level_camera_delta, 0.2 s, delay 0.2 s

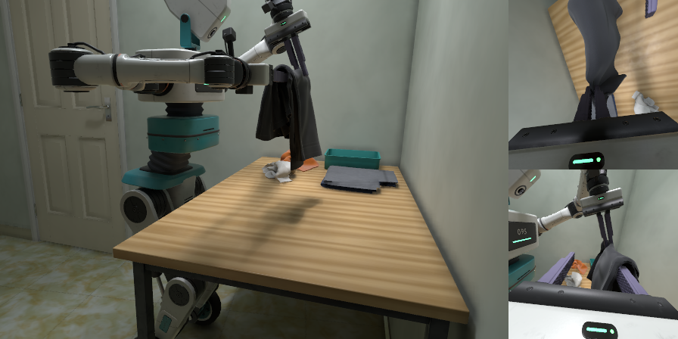R 35 -43 966, 42 0 91, 91 0 -42, 91. L 144 -61 1065, 34 93 -16, -84 37 39, 8. Base. Camera 1120, 0 22 98, 100 -2 0

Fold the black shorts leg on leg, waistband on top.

R501500502500500500500 L501500502500500500497 B500500484
